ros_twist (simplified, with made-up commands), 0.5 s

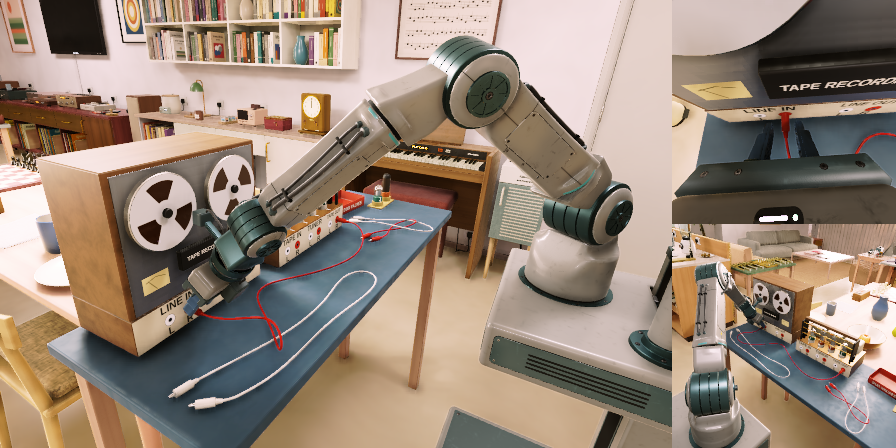R 628 413 864, 62 3 -79, 5 -100 0, 30. Base. Camera 138 806 1264, 45 -81 -38, -87 -49 3

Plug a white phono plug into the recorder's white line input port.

twist: {linear: {x: -0.045, y: 0.035, z: 0.031}, angular: {x: 0.00, y: -0.01, z: 0.64}}
gripper: {position: 0.030}
cmd_vel: {linear: {x: 0.000, y: 0.000}, angular: {z: 0.000}}
